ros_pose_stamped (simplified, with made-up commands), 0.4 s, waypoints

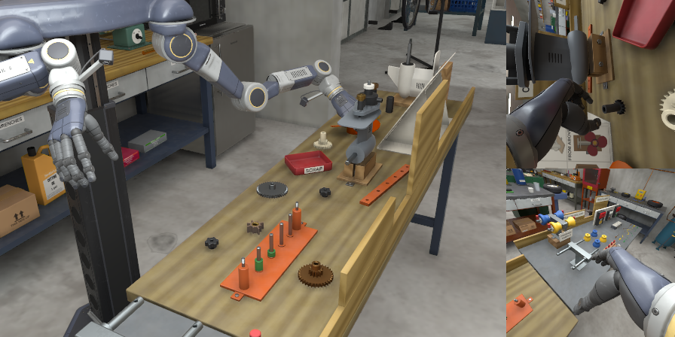R 443 -219 325, 41 23 -88, 64 -76 9, 96, tips 15 -12 123, 21 106 124, 4 106 125, -13 107 122, -28 104 102. L 330 758 85, 35 50 -79, -82 57 0, 22, tips 15 -21 125, 15 -72 126, 6 -44 74, -10 -40 66, -21 -39 59. Base. Camera 1270 -583 735, -66 60 -44, 68 73 -2
right_pose: {position: {x: 0.4429, y: -0.2186, z: 0.3253}, orientation: {x: -0.908, y: -0.341, z: -0.240, w: 0.038}}
right_gripper: {position: 0.0960}
right_thumb: {thumb_x: 0.0150, thumb_y: -0.0121, thumb_z: 0.1231}
right_index: {index_x: 0.0211, index_y: 0.1057, index_z: 0.1242}
right_middle: {middle_x: 0.0040, middle_y: 0.1063, middle_z: 0.1253}
right_ring: {ring_x: -0.0125, ring_y: 0.1067, ring_z: 0.1216}
right_little: {little_x: -0.0281, little_y: 0.1044, little_z: 0.1022}
left_pose: {position: {x: 0.3296, y: 0.7578, z: 0.0847}, orientation: {x: -0.438, y: 0.840, z: 0.148, w: 0.285}}
left_gripper: {position: 0.0217}
left_thumb: {thumb_x: 0.0149, thumb_y: -0.0212, thumb_z: 0.1247}
left_index: {index_x: 0.0153, index_y: -0.0720, index_z: 0.1257}
left_middle: {middle_x: 0.0064, middle_y: -0.0437, middle_z: 0.0738}
left_ring: {ring_x: -0.0097, ring_y: -0.0400, ring_z: 0.0656}
left_little: {little_x: -0.0210, little_y: -0.0393, little_z: 0.0595}
base: {forward: 0.0000, left: 0.0000, turn_left: 0.000}

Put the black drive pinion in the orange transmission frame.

right_pose: {position: {x: 0.4431, y: -0.2190, z: 0.3252}, orientation: {x: -0.908, y: -0.341, z: -0.240, w: 0.039}}
right_thumb: {thumb_x: 0.0149, thumb_y: -0.0120, thumb_z: 0.1231}
right_index: {index_x: 0.0211, index_y: 0.1056, index_z: 0.1243}
right_ring: {ring_x: -0.0126, ring_y: 0.1067, ring_z: 0.1216}
left_pose: {position: {x: 0.3300, y: 0.7596, z: 0.0503}, orientation: {x: -0.436, y: 0.840, z: 0.149, w: 0.287}}
left_gripper: {position: 0.0219}
left_thumb: {thumb_x: 0.0150, thumb_y: -0.0208, thumb_z: 0.1247}
left_index: {index_x: 0.0148, index_y: -0.0724, index_z: 0.1257}
left_middle: {middle_x: 0.0064, middle_y: -0.0437, middle_z: 0.0734}
left_ring: {ring_x: -0.0097, ring_y: -0.0401, ring_z: 0.0649}
left_little: {little_x: -0.0207, little_y: -0.0393, little_z: 0.0596}
base: {forward: -0.0001, left: -0.0001, turn_left: 0.000}
